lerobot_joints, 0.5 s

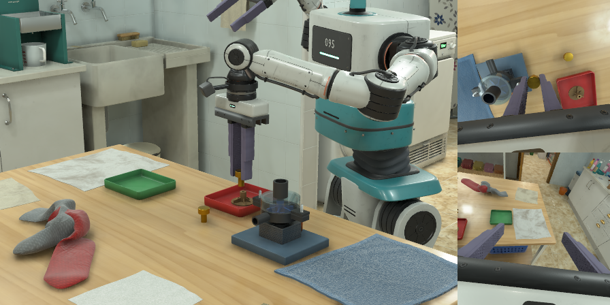R joints 99 124 -36 144 -63 74 19, 300 -361 394, 84 7 -54, 14 -98 10, 128. L joints 83 45 -70 90 -96 104 59, 510 262 147, 1 0 -100, 28 -96 0, 27. Torso joints 391. Base. Camera 1131 1721 668, -36 -89 -29, -93 38 -1
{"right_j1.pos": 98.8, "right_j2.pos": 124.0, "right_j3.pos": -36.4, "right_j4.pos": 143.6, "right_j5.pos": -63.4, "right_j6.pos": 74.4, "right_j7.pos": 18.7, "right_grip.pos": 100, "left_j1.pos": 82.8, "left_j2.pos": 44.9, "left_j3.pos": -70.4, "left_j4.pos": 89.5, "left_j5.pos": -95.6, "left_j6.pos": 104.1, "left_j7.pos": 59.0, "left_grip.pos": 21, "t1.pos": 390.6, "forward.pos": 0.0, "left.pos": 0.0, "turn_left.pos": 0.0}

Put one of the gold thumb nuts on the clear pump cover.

{"right_j1.pos": 98.5, "right_j2.pos": 123.6, "right_j3.pos": -35.7, "right_j4.pos": 143.3, "right_j5.pos": -63.3, "right_j6.pos": 74.7, "right_j7.pos": 18.9, "right_grip.pos": 100, "left_j1.pos": 92.5, "left_j2.pos": 56.9, "left_j3.pos": -75.4, "left_j4.pos": 93.4, "left_j5.pos": -87.5, "left_j6.pos": 106.8, "left_j7.pos": 100.7, "left_grip.pos": 15, "t1.pos": 388.3, "forward.pos": -0.1, "left.pos": 0.0, "turn_left.pos": 0.0}
